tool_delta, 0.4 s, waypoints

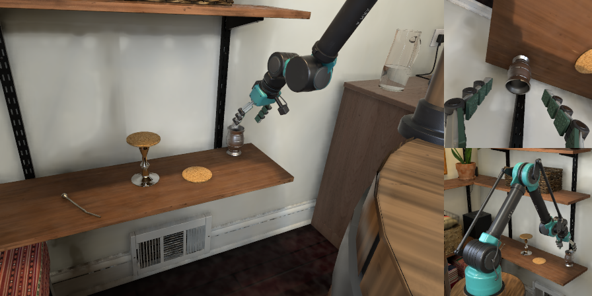R 115 403 1021, -30 86 40, -80 0 -60, 94. Camera 549, 3 45 89, 100 -7 0

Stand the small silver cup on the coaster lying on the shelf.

R501503576
